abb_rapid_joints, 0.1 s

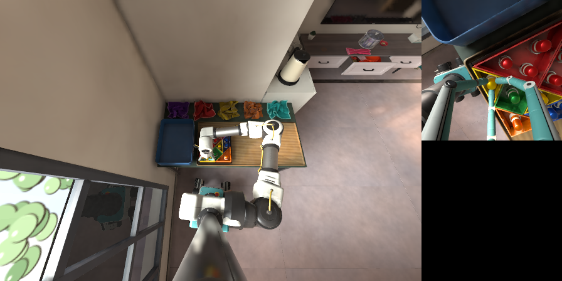R joints 86 15 -106 110 -102 76 -33, 337 62 780, 0 0 -100, 64 -77 0, 21, tips 0 -16 199, 14 8 200, -16 9 200. Torso joints 331. Base. Camera 77 2 1831, 36 4 -93, 11 -99 0
MoveAbsJ [86.4,14.9,-106.1,109.7,-102.4,75.8,-32.7], vmax, fine, tool0;
g_MoveTo 20.9;
Set_thumb [0.0,-16.0,199.2];
Set_index [13.7,8.1,199.7];
Set_middle [-16.3,9.0,200.1];
Set_torso [331.3];
Set_base [0.0,0.0,0.0];

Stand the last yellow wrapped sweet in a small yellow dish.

g_MoveTo 24.2;
Set_thumb [0.0,-18.3,199.3];
Set_index [15.8,9.3,199.8];
Set_middle [-18.6,10.1,200.1];
Set_base [0.1,-0.2,0.0];
